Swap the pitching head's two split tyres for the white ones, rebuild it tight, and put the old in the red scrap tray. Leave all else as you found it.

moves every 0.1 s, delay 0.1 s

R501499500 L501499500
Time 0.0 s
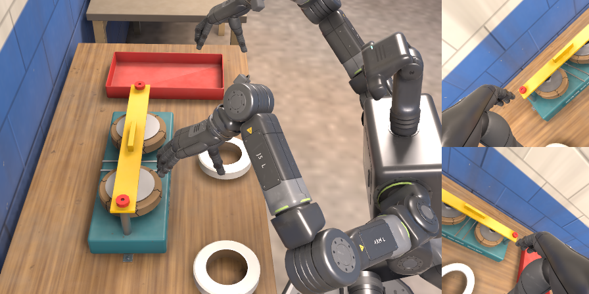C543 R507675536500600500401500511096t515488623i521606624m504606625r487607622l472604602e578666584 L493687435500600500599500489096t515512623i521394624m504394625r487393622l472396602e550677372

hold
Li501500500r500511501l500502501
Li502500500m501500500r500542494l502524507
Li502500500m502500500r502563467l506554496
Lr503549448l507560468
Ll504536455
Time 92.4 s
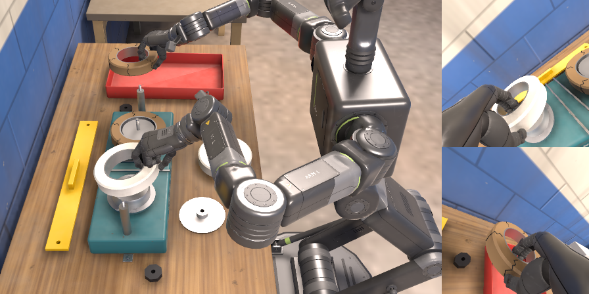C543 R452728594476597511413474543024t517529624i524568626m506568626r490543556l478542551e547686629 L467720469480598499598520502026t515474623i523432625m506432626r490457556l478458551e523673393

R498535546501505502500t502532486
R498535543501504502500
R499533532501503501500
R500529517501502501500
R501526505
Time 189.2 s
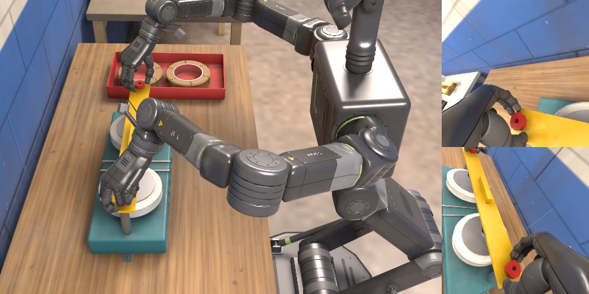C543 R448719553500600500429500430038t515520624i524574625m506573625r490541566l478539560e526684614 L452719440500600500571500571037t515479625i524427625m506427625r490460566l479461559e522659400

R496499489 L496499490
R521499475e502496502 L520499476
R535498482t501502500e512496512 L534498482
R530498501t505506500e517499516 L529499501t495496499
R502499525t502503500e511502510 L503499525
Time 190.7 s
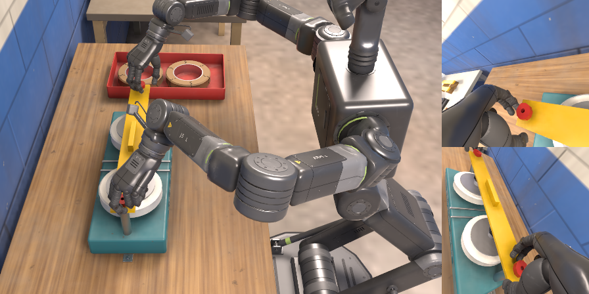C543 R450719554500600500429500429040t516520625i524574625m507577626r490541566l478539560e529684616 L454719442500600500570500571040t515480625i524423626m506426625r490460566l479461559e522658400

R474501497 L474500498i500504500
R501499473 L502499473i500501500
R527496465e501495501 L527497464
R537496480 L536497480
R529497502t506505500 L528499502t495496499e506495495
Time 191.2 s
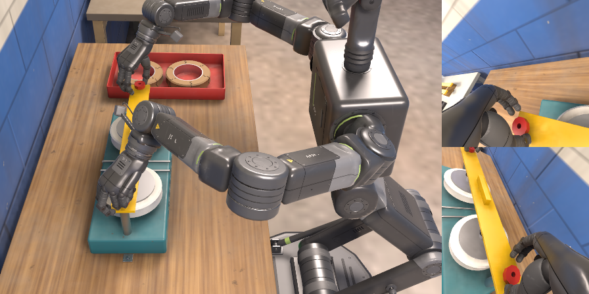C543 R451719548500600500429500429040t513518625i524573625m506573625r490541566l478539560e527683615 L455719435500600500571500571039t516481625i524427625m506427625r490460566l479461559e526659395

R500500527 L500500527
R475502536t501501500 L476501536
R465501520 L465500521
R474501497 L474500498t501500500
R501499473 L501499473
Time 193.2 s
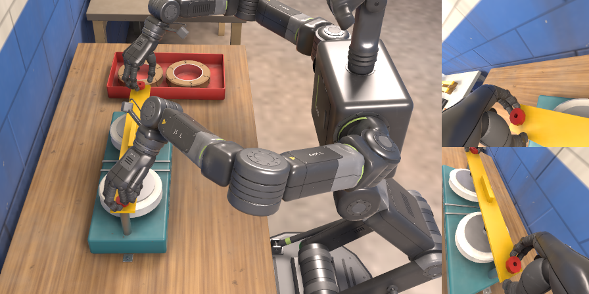C543 R447719556500600500429500429039t515520625i524575625m506574625r490541566l478539560e527684615 L451719444501600500570500571039t515480624i524426626m506425625r490460566l479461559e520659403

R501500474 L501499474
R526496464e501496501 L526498464
R537496480e512496512 L537498479
R532497498 L529499500
R505499514 L505499514
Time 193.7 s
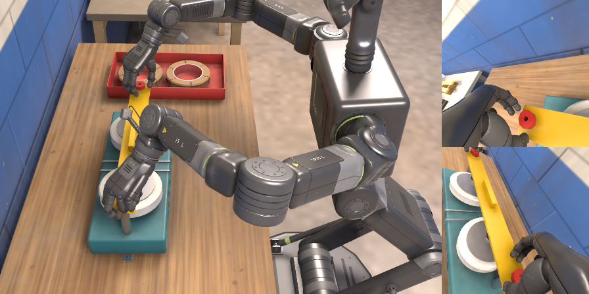C543 R454719549499600500429500430039t515520625i524574625m506573625r490541566l478539560e529683617 L458719436500600500571500571038t515480625i524427625m506427625r490460566l479461559e526659394

R483502514 L483500515e487498518
R480502508 L479500508
hold
L500498500
Rt499500500
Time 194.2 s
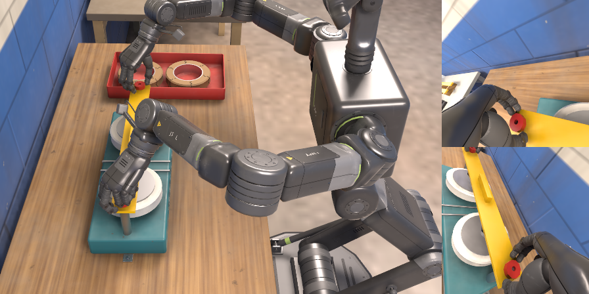C543 R449720552501600500429500429038t516521625i524573625m506573625r490541566l478539560e527683615 L452720440501600500571500571037t515480624i524427625m506427625r490460566l479461559e523659399

R502498499
hold
hold
R499499499
hold
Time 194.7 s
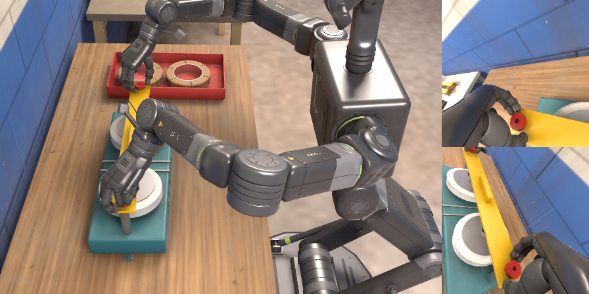C543 R449720552500600500429500430038t515520625i524573625m506573625r490541566l478539560e527684615 L453720440501600500571500571037t515480624i524427625m506427625r490460566l479461559e523659399

hold
hold
R490499504 L489499503
R482499505 L481500503500500501500
R497499491 L496500490
R522499476e503496503 L521500476
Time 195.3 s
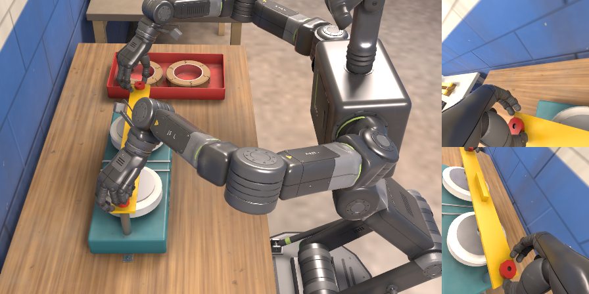C543 R444720553500600500429500430038t515520625i524573625m506573625r490541566l478539560e525684613 L448720441500600500571500571037t515480624i524427625m506427625r490460566l479461559e521660401

R535498483e514496513 L535499482
R531498501t506505500 L530499500
R503499525 L503499524t498497499
R476501535t501501500 L477500535t500499500
R464501521500500500500 L465500521
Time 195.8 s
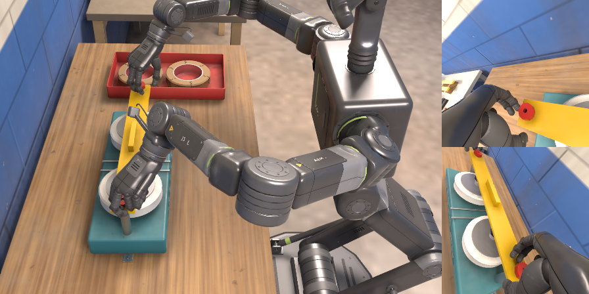C543 R453719553499600500430499429040t515521625i524573625m507578626r490541566l478539560e529683617 L456719440499600500570501571038t515479624i523424626m506427625r490460566l479461559e522659400

R472501499m499494499 L473500499t500501500e492502511
R501499474m500499500 L500499475e512499483
R524497465 L525499465e523499468
R524496484 L525499483e514499481
R513497503 L510499505
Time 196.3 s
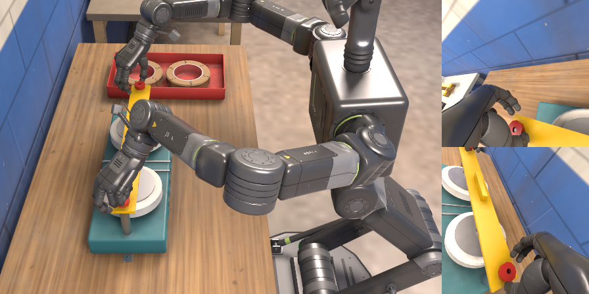C543 R447720551499600500429499430046t508517624i521582626m506573625r490541566l478539560e526683615 L452720437500600500571500571042t519484625i524427625m506427625r490460566l479461559e525659396

R503498511t508509499i502502499m500498499 L499499515t497497500
Rt502519496i500500499m500490497r500500498l500501498 Lt499497500i500503500m500503500
Rt502528493i499493499m500485496r500500497l501500497 L498499502500501500500t500495500i500505500m500505500
Rt499495501i500495501m500498501r500500501l500500501 Li500505500m500505500
Ri500497501m500504501 Lt501496500i500505500m500505500
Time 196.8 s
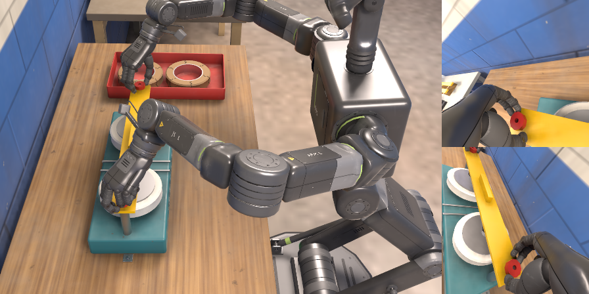C543 R449720553500600500429500429026t516529623i523572625m506568624r490541564l479539557e527684615 L453720440500600500571500570031t514477624i524431626m506431625r490460566l479461559e523659399

Ri500497501l500500502 Lt500496500i500505500m500505500
Ri500494500 Lt500496500i500506500m500505500
R501499500500503500500i500494500e500496500 L502499500500502500500t500499500i500501500m500501500
R502499500500518500500i500494500e502492502 L502499500500518500500t502486496i499507497m500506497r500500499l500499499
R502498500500535500500i500494500 L502500500500535500500t503472490i498514495m499512494r500500497l501500498
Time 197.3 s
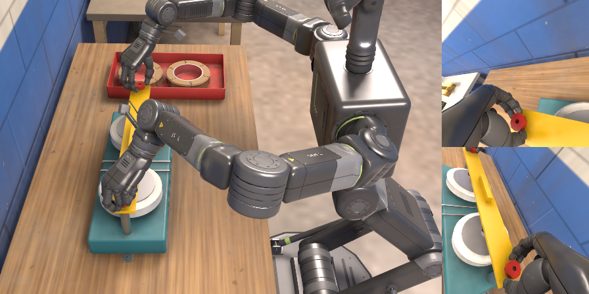C543 R449720553500600500427500431032t515522624i524566626m506571625r490541566l479539560e528682616 L453720440500600500573500569025t515475625i524434626m506435626r490460566l478461559e524659397

R502499500500547500500t501514497i499493498m500494499r500500499l500500499e499497499 L502499500500548500500t504463484i497520493m499517492l501499497e524509468
R501499500500552500500t502528492i498487495m499488496r500500497l501500497e490508490 L501499501500553500500t501465485r500500497
R500499501500548500500t504536485i497482492m499484493 L501499502500548500500t497466485i497523492m500514494r500500497l501500498
R499498502500530501500t505528489i497485494m499487495r500500497l501501497 L501499503500529501500t494466485r500500497l500500498
Rt509531487i497485494m499484494r500500497l501500497 Lt490467486m500511495r500500497l500500498
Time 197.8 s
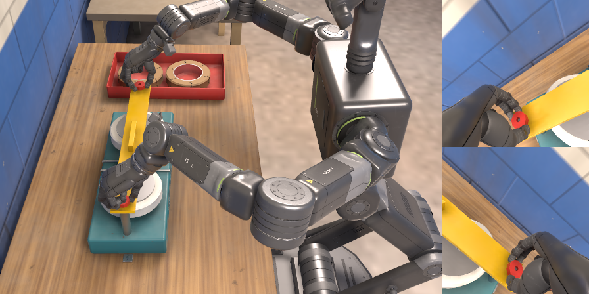C543 R449720551500600500400500498020t510530623i524561624m506569624r490540563l479539557e524683612 L453720439500600500600500501019t526471623i524433626m505440624r490460562l479460556e534664384

Rt511531487i497486495r500500497l500500498
Rt512531487r500500497l500500498 Lt488467485m501510495r500499497l500499498
Rt510526490i498488496m500486495 L501498503500502499500t487467485l500499498
R500498505t504511497i499495498m500494498r500501500 L501499503500515499500
Rt499500500i500500499m499500500r500500502l500500501 L501499504500531499500t486467485r500499498l500499498
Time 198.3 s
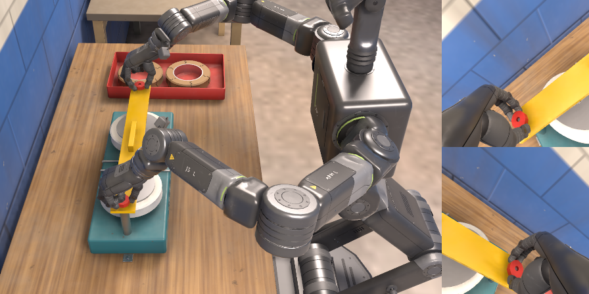C543 R449720551500600500400500503021t511530623i524562625m507569624r491540559l479540554e524683612 L453720439499600500600501496019t525470624i525433626m505440624r490459558l479459552e535664383

R500498504499502500500t499499500i499501500m499501500 L502499504500539500500
R500498504500501500500t499499500i499501500m500502500 L502499504500528500500t484467485r499499499
Rt500499500i499502500m500502500
Rt500496500i500504500m500504500 Lr499498500
R501499503t503490500i500511500m500507500r500500502l500500502
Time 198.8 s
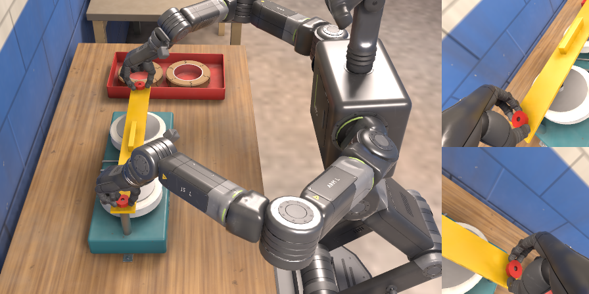C543 R449720552500600501400500504027t510526623i524565625m506572625r491540561l479540555e524683612 L452720439499600500591501458019t525470624i524433626m505440624r490458556l478458551e537668381

Rt504492500i499512500m500505500l500500503
R501499501t504496500i499508500m500501500r500500502
Rt502499501i500501501m500498501r499500502l500500502
Rt501500501
Ri500498500r500500502l500500501
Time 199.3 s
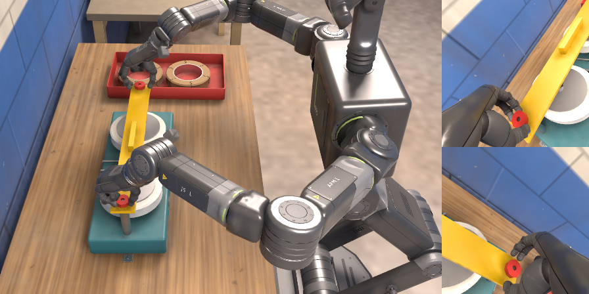C543 R449720552500600501400500504043t514518624i524577626m506576625r490540564l478539558e524683612 L452720439499600500591501459019t525470624i524433626m505440624r489457556l478458551e537668381

Rl501500501
hold
R502499503
hold
hold
R502499501
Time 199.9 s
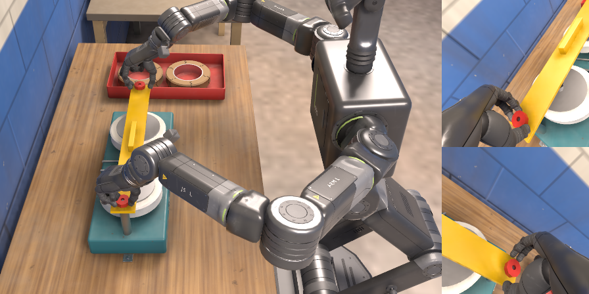C543 R449720553500600500400500503042t514518624i524575625m506575626r490540566l479539559e525683613 L452720439499600500591501459019t525470624i524433626m505440624r489457556l478458551e537668381

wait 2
L503499505500503499500t492483495i499512497m501505498
Lt500501500i500501500m500501500
Li500499500m500499500
L503499505t498501500i500498500m500498500
L503499505500501499500t498502500i500498500m500497500
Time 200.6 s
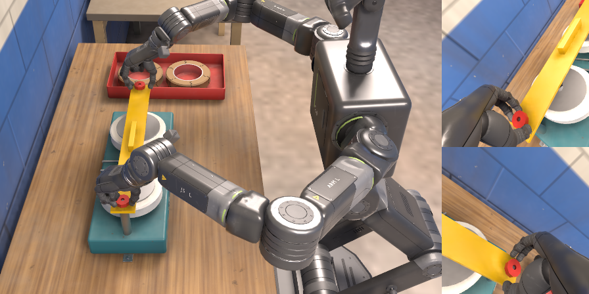C543 R449720553500600501400500504042t514518624i524575625m506575626r490540566l479539559e525683613 L452720439499600500590501457022t526472624i525431626m504439624r489457556l478458551e537668381

Lt499502500i500498500m500496500
Lt495509500i499493499m501487500r500502503l500501503
Lt493508501i499491499m502483501r500501503
Lt493506500i499495499m503487500r500502506l501502506
Lt495502500i499500500m501497500r500501504l500501504
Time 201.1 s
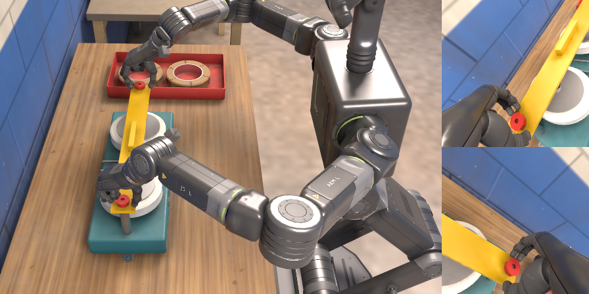C543 R449720553500600500400500504042t514518624i524575625m506575626r490540566l479539559e525683613 L453720440500600500590500456043t519481624i524422625m506423625r490458560l478460554e536668381

Lt497501500i500502500m500502500r500500503l500500503
Lt498500500r500500502l501500502
Lm500501501r500500502l501500502
R501499499 Lt499500500
Lr500500502l500500501
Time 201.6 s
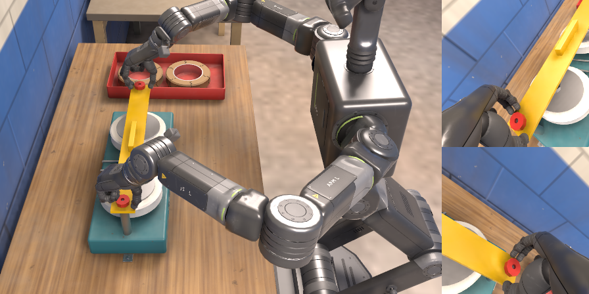C543 R449720553500600500400500504042t514518624i524575625m506575626r490540566l479539559e525683613 L453720440500600500590500456042t516482624i524424625m506424625r490459564l479461559e536668381

Lr500501501
hold
Lr500501501
R501498500
R501492500t501496500i500504500m500504500 L501493500t500504500i500497500m500496500
R501482500 L501483500
R505471502499502500500t500497500 L506471498
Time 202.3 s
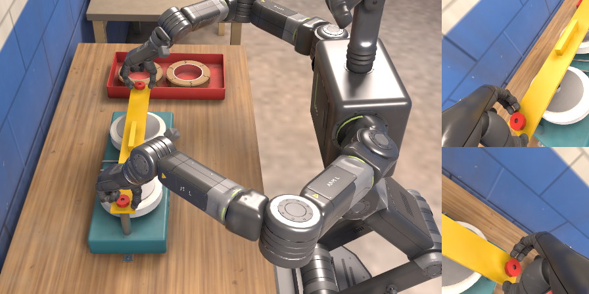C543 R449718553500600500400500503046t515516624i524577625m506577626r490540566l479539559e524682612 L453719440500600500590500457046t515484624i524423625m506422626r490460566l478461559e537668381

R514464507500506500500 L515464494e512486495
R525464513500509500500 L526463488500501500500
R535468519500510500500 L536468484
R539474522500510500500 L541473482500501500500
R537478520500510500500 L539479483
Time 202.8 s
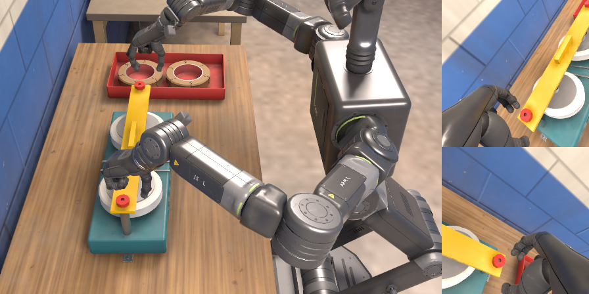C543 R459703558499600500401499515049t515515624i524579625m506579626r490540566l479539559e530677617 L463703435499600500590500456049t515485624i524421625m506421626r490460566l478461559e548664375

R531483517500508499500 L532482486
R523487513500506499500 L524487489
R515491509500504499500 L515491493
R508495504 L508495497
L503498499500501500500
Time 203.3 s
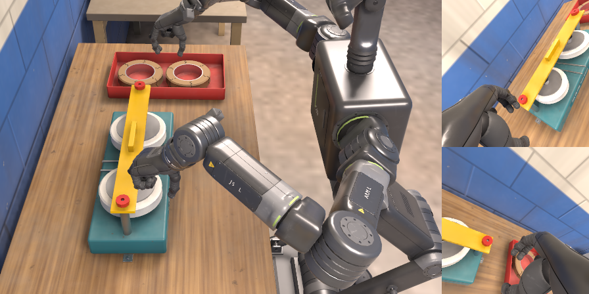C543 R471696564499600500403500526049t515515624i524579625m506579626r490540566l479539559e535675621 L475697429499600500590500456049t515486624i524421625m506421626r490460566l478461559e556666370

hold
hold
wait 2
R501499501 L501498501
L501498502
hold
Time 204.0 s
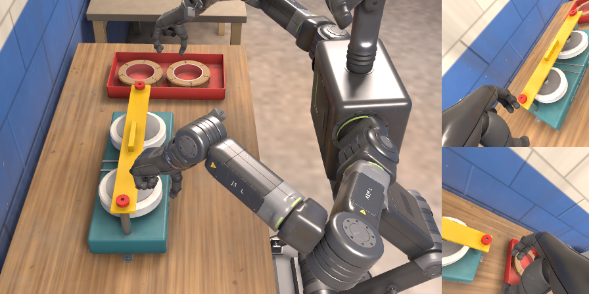C543 R471696565500600500403500526049t515515624i524579625m506579626r490540566l479539559e535675621 L476696429500600500589500455049t515486624i524421625m506421626r490460566l478461559e556666370

R501499501 L501499501
hold
hold
R492505495500494500500t500504500i500497500m500497500
R482511490500487500500t500506500i500498500m500497499e495504497
R475516486500481500500t501516498i499493499m500492498r500500498l500500498e492504494
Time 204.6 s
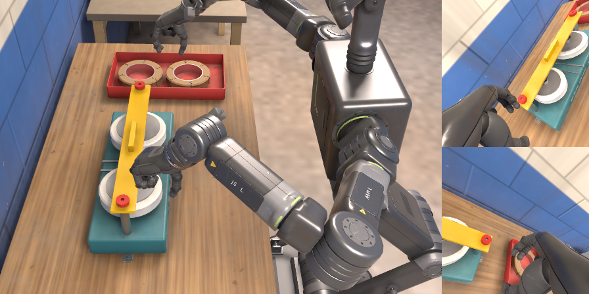C543 R469698564500600500402500522046t515517624i524577625m506578626r490540566l479539559e535676621 L476696430499600500589501455049t515486624i524421625m506421626r490460566l478461559e556666370

R472517484500479501500t500503500i500498500m500498500r499500500l500499500
R471518483500479501500t500496500r500500501l500500501
R471519484500479501500
R473519485500478500500
R476520486500479500500
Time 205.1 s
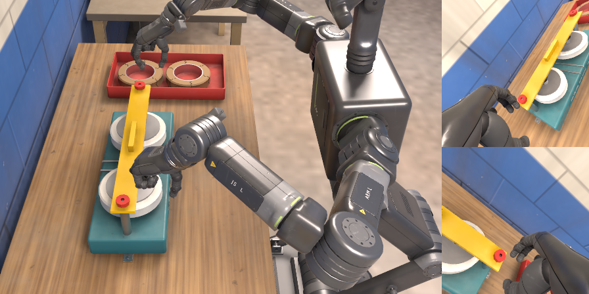C543 R455707556500600500401500487041t515519624i524575625m506575625r490540566l479539560e529680616 L476696430499600500589501455049t515486624i524421625m506421626r490460566l478461559e556666370

R483522490500482501500
R491523495500486501500
R498522499500492501500
R501518501t500503500i500497500m500497500
R502512501t500505500i500495500m500495500
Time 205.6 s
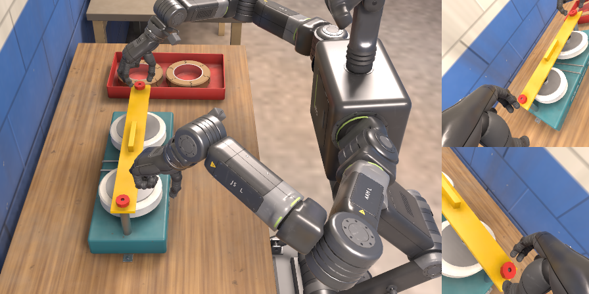C543 R449718553500600501407500464041t515518624i524575625m506575625r490540566l479539560e527686615 L476696430500600500589501455049t515486624i524421625m506421626r490460566l478461559e556666370

Ri500495500m500495500
R501500500t500504500i500495500m500495500
Rt500504500i500495500m500495500
Ri500495500m500495500
R501499500500503500500t500504500i500497500m500499500
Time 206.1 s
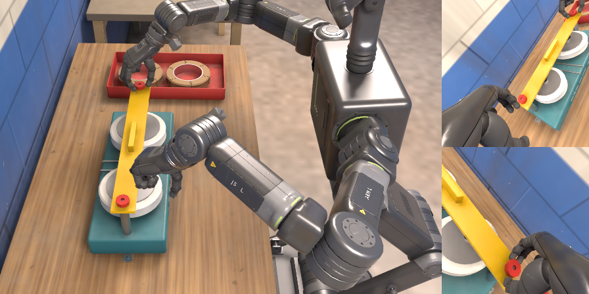C543 R449720553500600501407500464027t515525624i524567626m506567626r490540566l479539560e527686615 L476696430500600500589501455049t515486624i524421625m506421626r490460566l478461559e556666370

R501499500500521500500t500505499i500497499m500497499e494504494
R501499500500542500500t502520494i499490497m500490496r500500497l500500498
R501499500500556500500t504532487i497484494m499483492
R501499501500558500500t506534486i497483494m499480491r500500497l501500497e475491472
R501499503500542501500r500500497
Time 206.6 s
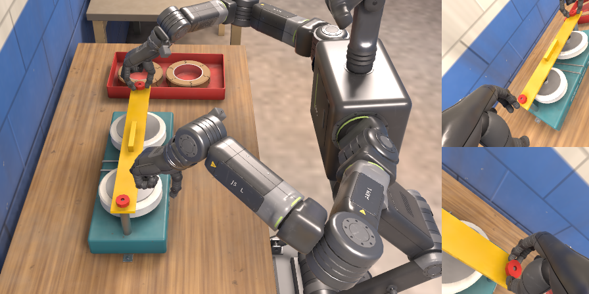C543 R449720552500600500401500517021t509529623i524563625m506568625r490540564l479539558e520686608 L476696429500600500589501455049t515486624i524421625m506421626r490460566l478461559e556666370

Rt514532487m499479491l501501498
R502498504500506500500t517533486i497487495r500500497l500500498
Rt518533486m499479490l500500498
Rt519532486r500500497l500500498
hold
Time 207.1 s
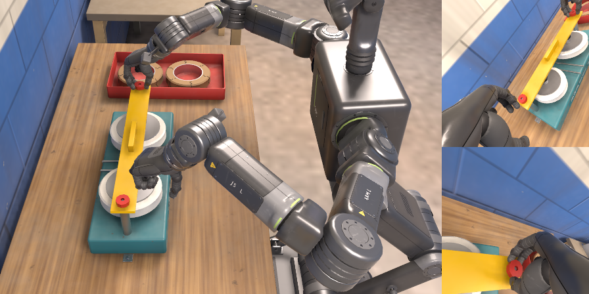C543 R449720552499600501409499543019t508530623i526562625m504566625r491540560l479540554e518685605 L476696429499600500589501455049t515486624i524421625m506421626r490460566l478461559e556666370

R501498503500503499500i495484494r499501498l500501498
R501499503499521499500
R501499503499540500500i495482493m501481491r500501498l500501498e481493471
R501499503500538500500
Rt515533485r500501499l500501499
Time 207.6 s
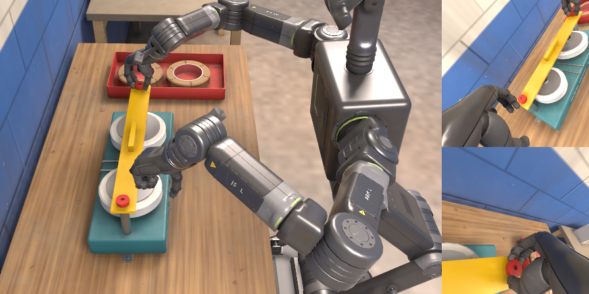C543 R449720552499600500427500568020t510530623i526563625m505566625r490541557l478541552e513683598 L476696429500600500589501455049t515486624i524421625m506421626r490460566l478461559e556666370

hold
Rt519533485r499502500
hold
hold
R502498503t520533485i494482493
